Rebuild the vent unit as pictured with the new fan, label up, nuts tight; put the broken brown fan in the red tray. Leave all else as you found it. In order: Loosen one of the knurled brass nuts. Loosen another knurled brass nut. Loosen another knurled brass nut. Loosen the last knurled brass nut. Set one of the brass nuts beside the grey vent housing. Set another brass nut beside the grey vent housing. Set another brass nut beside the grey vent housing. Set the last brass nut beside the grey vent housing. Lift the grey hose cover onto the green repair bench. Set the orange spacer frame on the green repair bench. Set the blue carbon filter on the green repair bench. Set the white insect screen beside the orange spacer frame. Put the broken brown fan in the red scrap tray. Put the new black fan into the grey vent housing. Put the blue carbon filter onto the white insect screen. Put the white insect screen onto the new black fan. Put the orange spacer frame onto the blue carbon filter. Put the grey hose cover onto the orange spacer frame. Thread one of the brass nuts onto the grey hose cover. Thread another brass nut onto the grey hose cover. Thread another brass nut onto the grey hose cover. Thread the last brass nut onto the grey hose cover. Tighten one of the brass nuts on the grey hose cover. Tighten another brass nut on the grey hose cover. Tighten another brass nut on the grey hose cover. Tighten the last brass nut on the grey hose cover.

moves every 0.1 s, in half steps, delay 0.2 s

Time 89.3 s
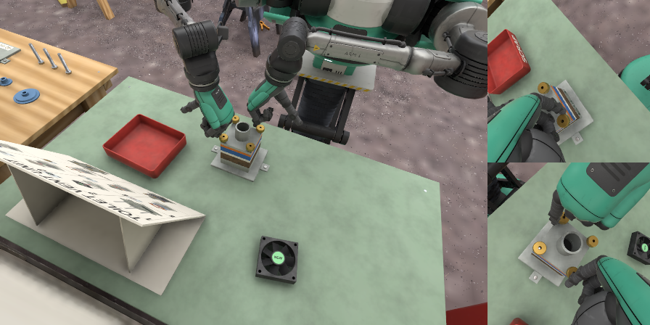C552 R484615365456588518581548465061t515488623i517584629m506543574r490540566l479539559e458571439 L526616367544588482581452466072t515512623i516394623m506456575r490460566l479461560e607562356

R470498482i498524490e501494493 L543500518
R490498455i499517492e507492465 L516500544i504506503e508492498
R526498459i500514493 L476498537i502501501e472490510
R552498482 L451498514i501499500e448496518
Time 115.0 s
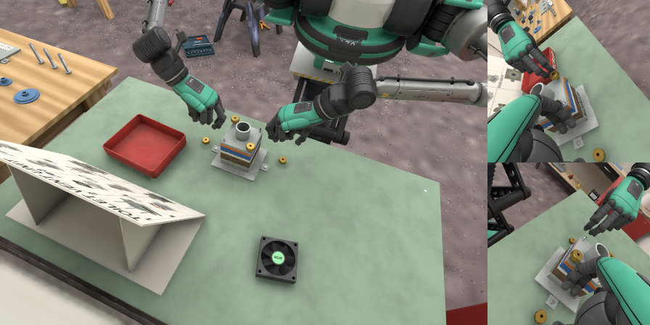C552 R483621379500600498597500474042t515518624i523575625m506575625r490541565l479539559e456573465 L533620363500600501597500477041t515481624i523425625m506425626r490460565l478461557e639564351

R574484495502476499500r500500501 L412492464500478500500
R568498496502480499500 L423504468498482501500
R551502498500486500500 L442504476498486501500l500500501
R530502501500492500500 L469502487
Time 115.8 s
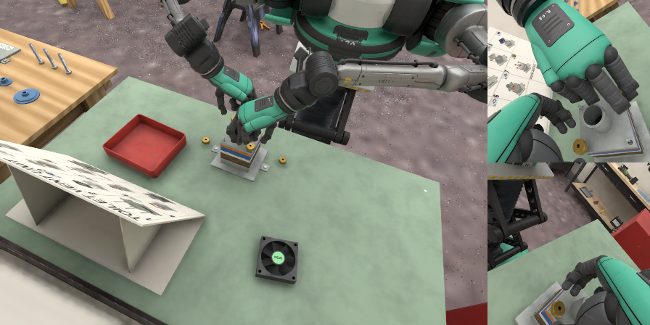C552 R501615378499600499600501496042t515518624i523575625m506575625r490540566l479539560e456573455 L512616355501600501600499497041t515481624i523425625m506425626r490459566l478461560e620562352

R499512498500518500500t500505500i500495500m500496501 L502514499498516501500t500495500i500505500m500505500
R499524498499528498500t500505500m500495500 L503524501501528502500i500505500m500505500
R500524500499520498500t500505500i500495500m500494500 L500524500501522502500t500496500i500505500m500505500
R500518500498508501500t500504500i500495500m500494500 L500518500500508500500t500496500i500505500m501505500e496508500
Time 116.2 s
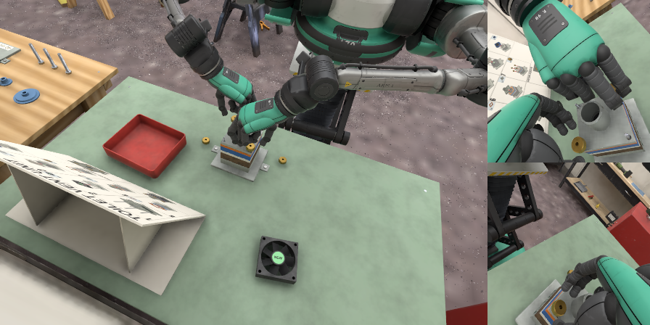C552 R501618377500600499599500485034t515522624i523571625m506571626r490540566l479539560e456573458 L512619354500600500599500486033t515477624i523430625m506429626r490459566l478461560e619566352

Rt500504500i500495500m500495500 L500512500t500496500i500505500m501505500
Rt500505500i500495500m500494500 Lt500496500i500505500m500506500
Rt500505500i500495500m500495500 Lt500496500i500505500m500506500
Rt500505500i500495500m500495500 L501498502t500496500i500505500m500503500
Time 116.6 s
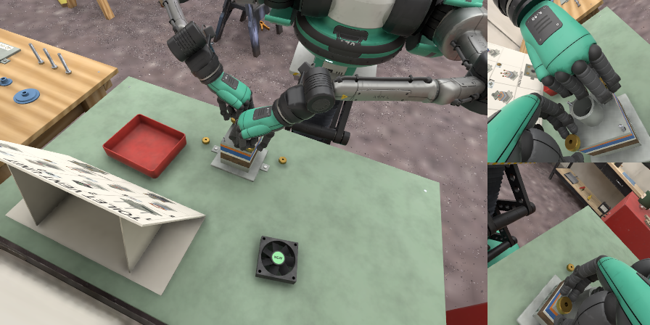C552 R501621377499600499598500481024t515526625i523566625m506565625r490540566l479539560e456573459 L512622354500600500598500483024t515473624i523435625m507435626r490459566l478461560e619567352

R500500500t500505500i500495500m500499500 Lt500496500i500506500m500500499
Rt500501500i500499500m500498499 Lt500496500i500500499
Rt501507498i499497499m500495498r500500499l500500499 Lt500498500i500503499m500504499
Rt501512496i499494498m500492497r500500497l501500497 Lt501492498i499506498m500508498r500500498l501500499
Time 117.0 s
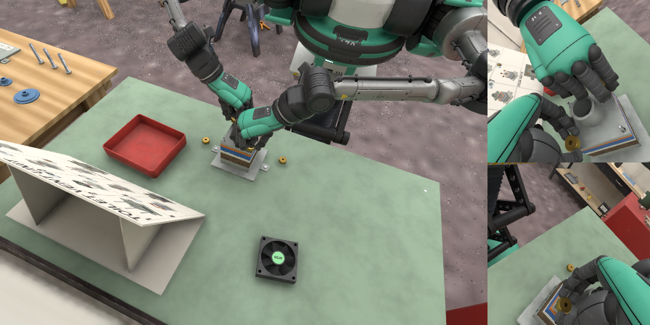C552 R501620377499600498598500481016t515531625i524562626m506562626r490540566l479539560e456573459 L512622355500600500598500483017t515469625i524439626m507436626r490459566l478461560e619567352

Ri499494498m500493497 Lt501489496i499508498m499509497r500500497l501500497
R501500502500496500500t501512496i499493497m500492497r500500497l501501497 L502500499500496500500t501488496m499509497r500500497
R501500502500478500500i499493498r500500497l501500497 L502500499500478500500t502486495i498508497m499509496r500500497l501500497
R500500500500460500500r500500497l500500498 L500498500500458500500r500500497
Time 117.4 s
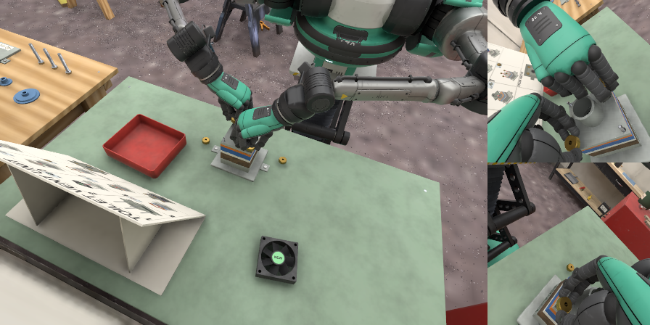C552 R501621377500600498598500482014t515532624i524561626m506561626r490540563l479539557e456573459 L512622354500600500599500483014t515468624i524440625m506438626r490460564l479461557e619567352

R498500501501448502500r500500497l500500498 L500498500500446500500t501485495i498509497m500510496r500500497l500500498
R498498501501442502500 L502500499500442500500r500500497l500500498e495454507
R498498501501440502500t502513497i499493498r500501497l500501498e507502444 L502500499500440500500l500500498
R498500501501440502500t502515496i499492497m499491496l500501498 L501498502500440500500i498510497r500499497l500499498
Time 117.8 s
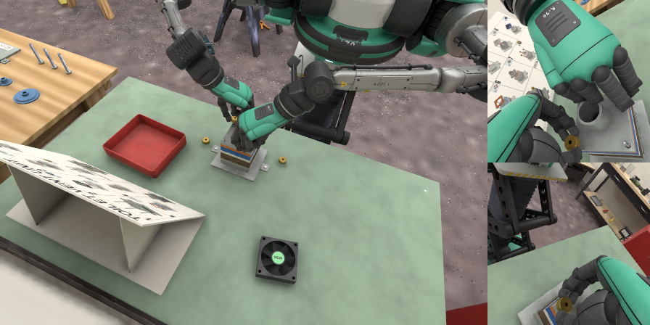C552 R501621377500600498599501513014t515532624i524561626m507561626r490540560l479540554e456575453 L512622354500600500599500515014t516467624i524440625m506438626r490460561l479460555e620561352

R498498501501446502500m499490496 L501498502500446500500
R498498501503454501500t503517495i498491497m499489496r499501499l500501499 L500498500500454500500
R499496498500472500500l500501499 L500496500499470498500r500499498l500499499
R500492500500490500500r500501499 L503494501
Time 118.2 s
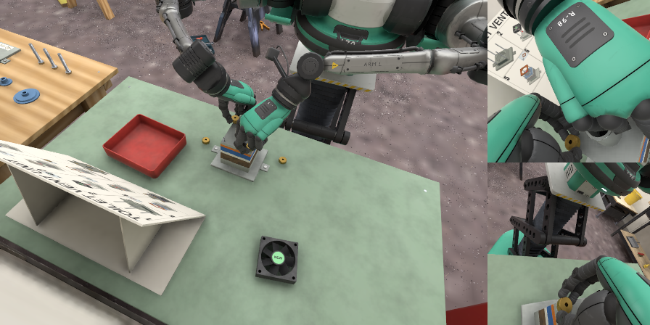C552 R501620377500600498585501553014t514532624i524560625m506561626r490541557l479541552e458576441 L512622354499600501584500554014t516467624i524440626m506438626r490459558l478460552e616554355

R498488501501508502500 L503488501499506498500
R500484500501524502500 L503482501500522500500r500498499l500499499e514494497
R501478502498548501500e489486539 L503478501500546500500e526500493
R501474502498562501500e488482556 L501476502500562500500e529514487
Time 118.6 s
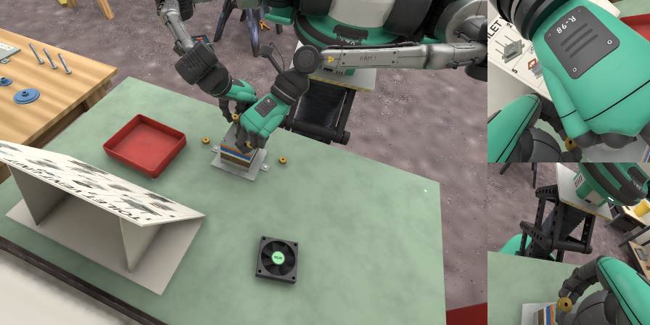C552 R501619377500600499583501556013t515533624i524561626m506561626r490542556l478542551e459576438 L512620354500600500582500558014t516467624i524440626m506438626r490458556l478459551e614553355

R501482502499544498500 L500482500498544501500e519514493
Le505506497
L500500500503504501500
L500500500
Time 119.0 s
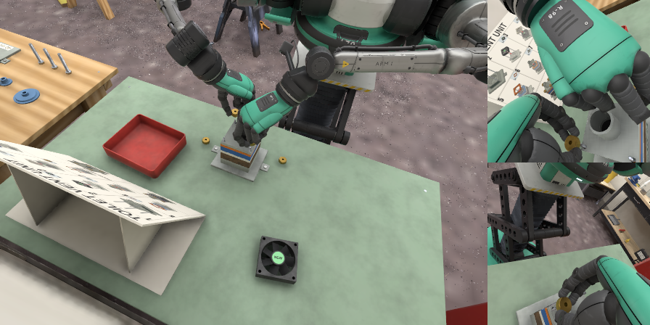C552 R501615378500600499596501527013t516532625i524561626m506560626r490542556l478542551e457573447 L512616354500600499596500528014t515468624i524440626m506438626r490457555l478458551e619554354

hold
hold
hold
hold
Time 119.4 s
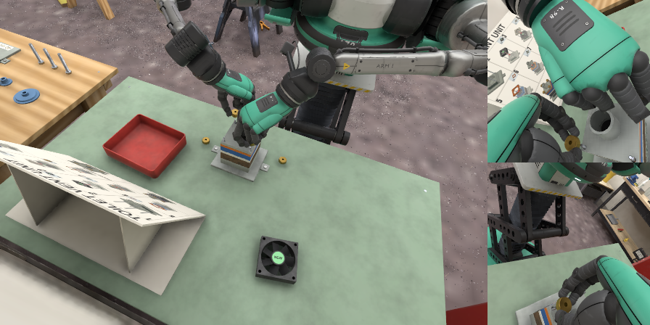C552 R501615377500600499596500527013t516532625i524561626m506560626r490542556l478542551e456574447 L512616354500600501596500528014t515468624i524440626m506438626r490457555l478458551e620555353

R501500502t500517494r499501499 L501500502
hold
hold
hold
R489498513500518500500 L514498493500516500500
